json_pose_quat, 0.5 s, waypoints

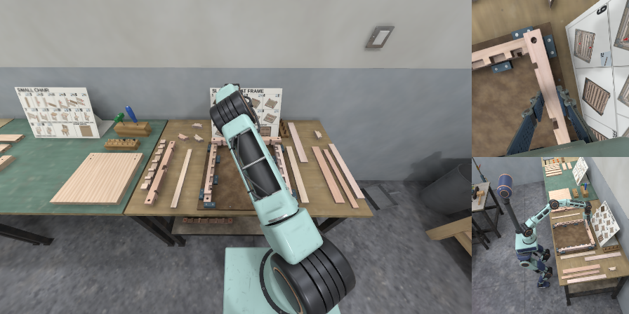R 674 145 76, 1 -2 -100, 100 -1 1, 31. Base. Head 0 49. Camera -1 135 688, 66 0 -75, 0 -100 0
{"arm": {"position": [0.674, 0.145, 0.076], "rotation": [0.009, 0.709, 0.705, -0.005], "gripper": 0.031}, "base": [0.000, 0.000, 0.000], "head": [-0.001, 0.851]}

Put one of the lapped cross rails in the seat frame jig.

{"arm": {"position": [0.674, 0.149, 0.068], "rotation": [0.013, 0.709, 0.705, -0.010], "gripper": 0.023}, "head": [-0.001, 0.849]}
